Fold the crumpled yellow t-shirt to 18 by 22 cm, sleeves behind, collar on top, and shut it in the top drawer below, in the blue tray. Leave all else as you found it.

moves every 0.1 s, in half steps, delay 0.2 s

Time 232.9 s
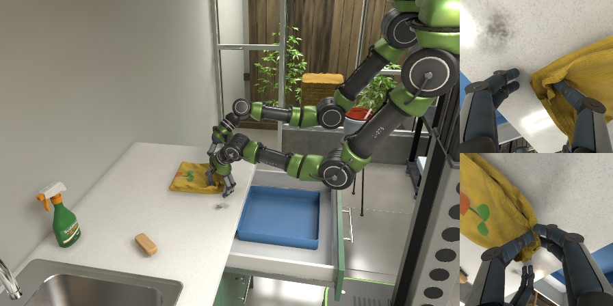C530 R480696579481598489584522549000t500489642i512504644m488505644e592648581 L481706544490599508422488562054t500537646i512465647m488465647e576652488

L497504503t500479494i500517496m500517496
L495502504504500505500t500478493i500518496m500519496
L497500503t500486496i500513497
L497498503503500505500t500497501i500505500m500505500
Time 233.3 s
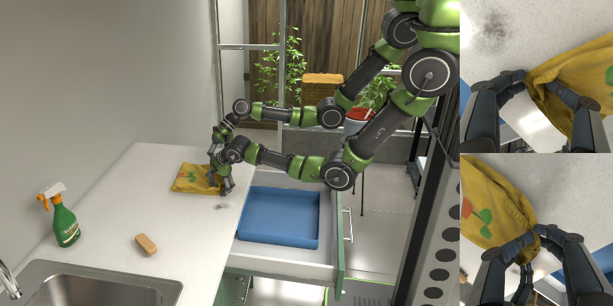C530 R480696579481598489584522549000t500489642i512504644m488505644e592648581 L480707545488599510423484562025t500520642i512478644m488478644e577653488

L499498503503500505500t500505504i500499502m500498502
L499498503504500505500t500506504i500496503m500496503
L497500503504500505500t500506503i500496502m500495502
L495500503505500506500t500506503i500495502m500495502
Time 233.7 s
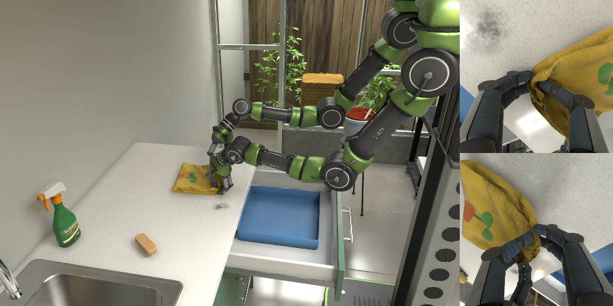C530 R480696579481598489584522549000t500489642i512504644m488505644e592648581 L479707546485598512423481561013t500515642i512485644m488485644e578653487

L496500502505500506500t500503502i500498501m500498501
L496500502505500506500t500499500i500501500m500501500
L497504503506500508500t500491497i500507498m500507498
L495504504507500510500t500481492i500515495m500515495
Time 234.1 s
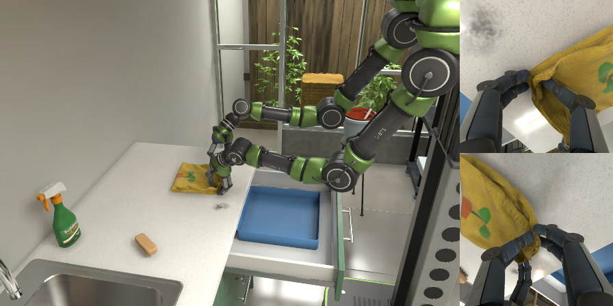C530 R480696579481598489584522549000t500489642i512504644m488505644e592648581 L478706546482597515424477561022t500520645i512481646m488481646e578653487

L497502503507500510500t500474486i500521491m500521491
L497500503509500511500t500477487i500519492m500519492
L499500503511500515500t500481490i500517493m500517493
L498500501515500517500
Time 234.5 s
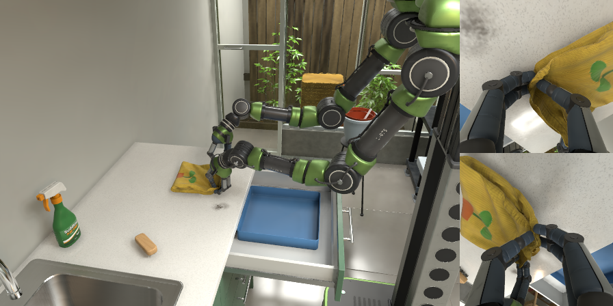C530 R480696579481598489584522549000t500489642i512504644m488505644e592648581 L477707547477595518425470560000t500507640i512490643m488490643e580654486

L499500503515500519500m500517493
L498500501512500517500t500481490i500517492m500518492
hold
L500500500i500518492
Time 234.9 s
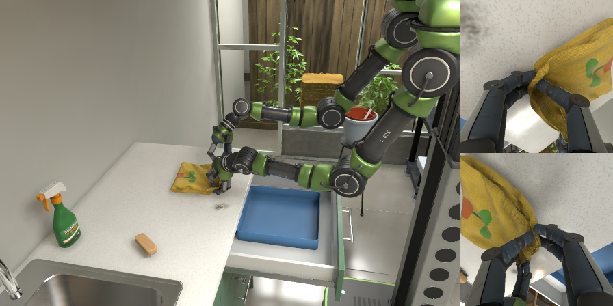C530 R480696579481598489584522549000t500489642i512504644m488505644e592648581 L477707548467591526429458557000t500507640i512491643m488491644e584656484

Lt500480489m500518491
hold
hold
L502492499499504498500m500519491
L499482498498508496500
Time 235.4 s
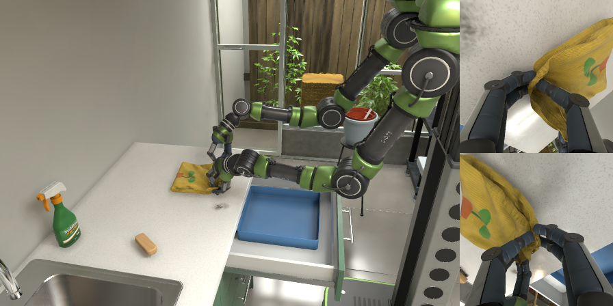C530 R480696579481598489584522549000t500489642i512504644m488505644e592648581 L476707548465589528430455556000t500507641i512491644m488491644e585657483

L496476500498512496500
L496472500497514497500i500519491
L497472497497514497500
L497470497497512497500
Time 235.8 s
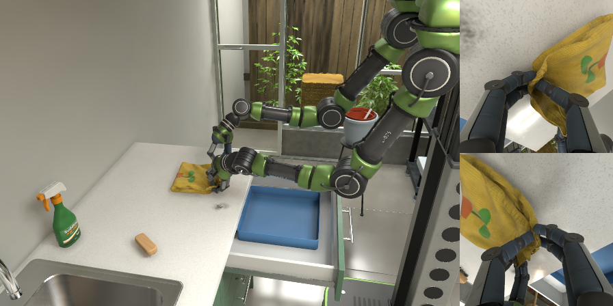C530 R480696579481598489584522549000t500489642i512504644m488505644e592648581 L476705548468590528432457560000t500506641i512491644m488492644e584656483

L497472497496512495500t500480489
L497474499496512495500
L497474499496512495500m500519491
L497474499497512497500t500480488
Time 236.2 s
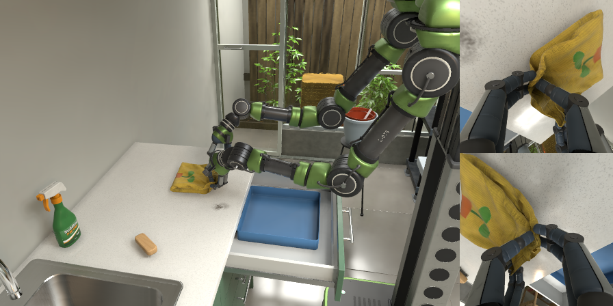C530 R480696579481598489584522549000t500489642i512504644m488505644e592648581 L475700548472592528436460566000t500506641i512492644m488492644e581655483

L499482498498508496500m500519490
L499490498t500479488i500520490m500519490
hold
L502496499
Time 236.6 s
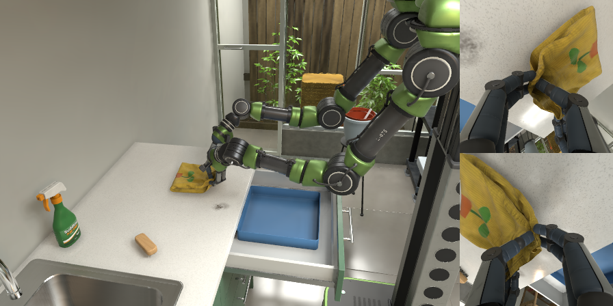C530 R480696579481598489584522549000t500489642i512504644m488505644e592648581 L474697548476593528440463571000t500506641i512491644m488492645e578654484

hold
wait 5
R504482500499500503500 L503482497497502499500
R506464499 L504466494497504497500
R510452498499500503500 L506452493494504496500
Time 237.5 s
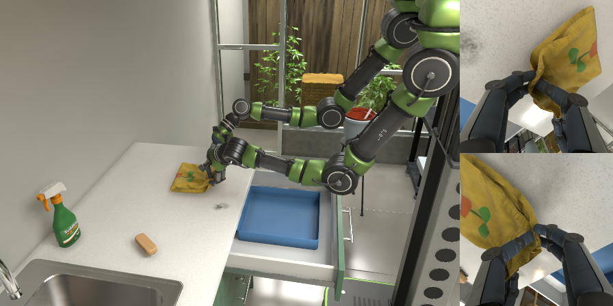C530 R480696579481598489584522549000t500489642i512504644m488505644e592648581 L474696548476593528440463571000t500506641i512491644m488492645e578654484

R510450498499500503500 L509448491494504496500
R512450497497500503500 L511448491494504496500
R514448496497500503500 L512448492496504495500
R515448495 L514448492496502495500
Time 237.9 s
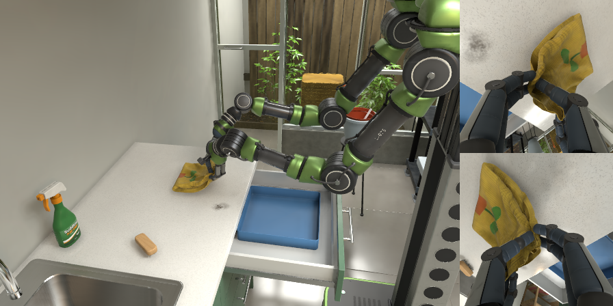C530 R481689579479597488584524549000t500489642i512504644m488504644e593649581 L475689546479594526441467573000t500506641i512491644m488492645e576653484

R518448496 L516446491
R522448494 L520446491
R524446491 L524448489
R528448489 L526450490
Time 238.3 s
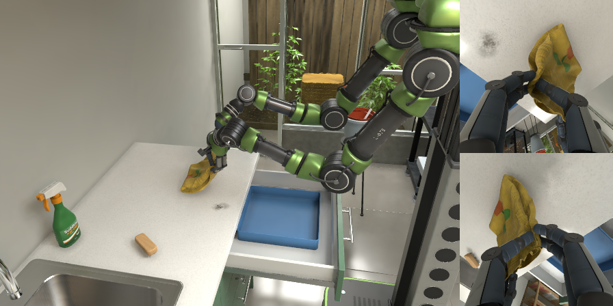C530 R484680578478597487583526549000t500489642i512504644m488504644e594650581 L477680545481595524441469575000t500506641i512491645m488492645e576652485

R530450488 L530452488
R534454489 L534454487
R536458488 L537456485
R542462485 L542460485
